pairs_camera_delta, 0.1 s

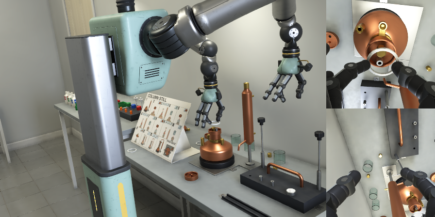R 477 -46 1269, 9 97 24, -90 19 -40, 58, tips 0 -39 145, 23 103 129, 0 37 146, -23 102 129. L 226 49 1521, 12 96 25, 83 -23 50, 30, tips 0 25 144, 23 -78 145, 0 -23 146, -23 -79 144. Base. Camera 674, -11 -96 -26

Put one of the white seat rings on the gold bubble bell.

R: position x=+32 y=+48 z=+25 rotation rx=+0.3 ry=+1.0 rz=+0.1 grip=+1 thumb thumb_x=+0 thumb_y=-1 thumb_z=+0 index index_x=+0 index_y=-1 index_z=+1 ring ring_x=+0 ring_y=+0 ring_z=+0 | L: grip=-15 thumb thumb_x=+0 thumb_y=-8 thumb_z=-2 index index_x=+0 index_y=+0 index_z=+0 middle middle_x=+0 middle_y=+13 middle_z=-4 ring ring_x=+0 ring_y=+0 ring_z=+0 | base forward=+0 left=+0 turn_left=+0.0
